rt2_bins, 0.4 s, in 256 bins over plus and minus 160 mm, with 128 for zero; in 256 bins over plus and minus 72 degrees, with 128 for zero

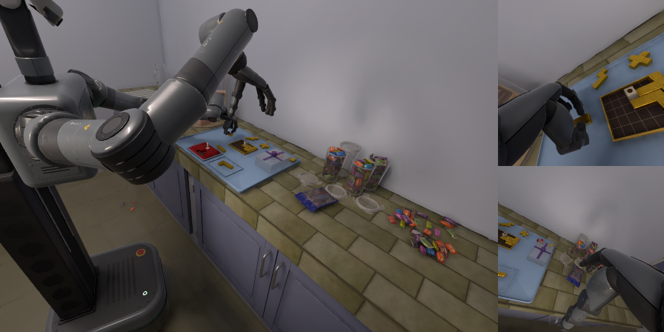R 566 -205 1119, 1 0 -100, 100 0 1, 96, tips 17 -11 123, 29 104 124, 6 105 125, -18 105 121. L 709 277 809, -1 2 -100, -84 -54 0, 4, tips 17 -31 108, 25 -58 109, 6 -45 64, -13 -42 57. Base. Camera 257 -792 1345, 41 74 -54, 90 -44 8

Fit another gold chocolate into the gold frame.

0 128 128 128 128 128 128 0 128 128 128 128 128 128 128 128 128 128 128 128 129 115 136 127 129 80 255 128 128 128 128 128 128 128 128 127 128 127 127 128 128 128
